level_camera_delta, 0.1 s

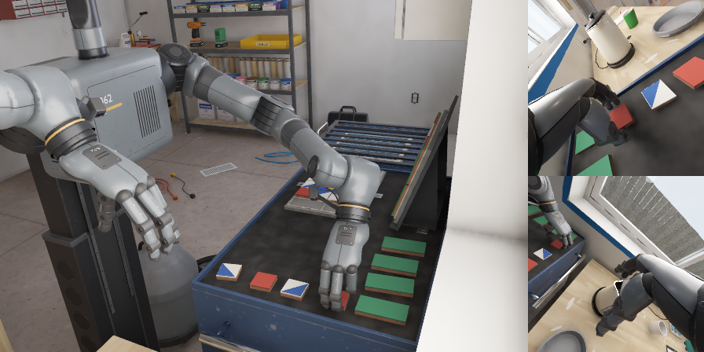R -204 326 545, 0 100 0, 90 0 -45, 96, tips 17 -13 122, 29 106 123, 6 107 125, -18 107 121. L 98 574 694, 0 100 -1, 37 1 93, 54, tips 17 -12 124, 27 -82 125, 6 -82 125, -13 -40 66. Base. Camera 597, -3 42 91, 100 7 0

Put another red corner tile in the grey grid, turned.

R500500500t500500500 L500505500500500500499t500500500i500500500m500500500r500500499 B500500500
